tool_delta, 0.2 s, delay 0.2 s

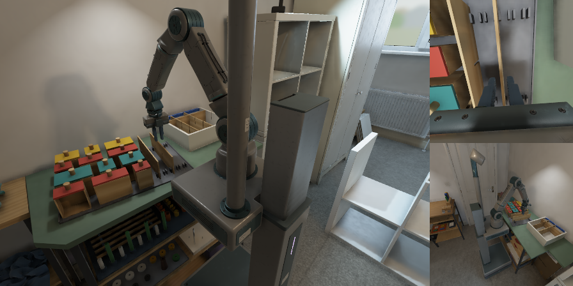R -287 480 951, -1 100 1, 83 0 55, 20. Base. Camera 617, -1 48 88, 100 2 0

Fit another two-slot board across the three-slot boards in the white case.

R501500514500500500500
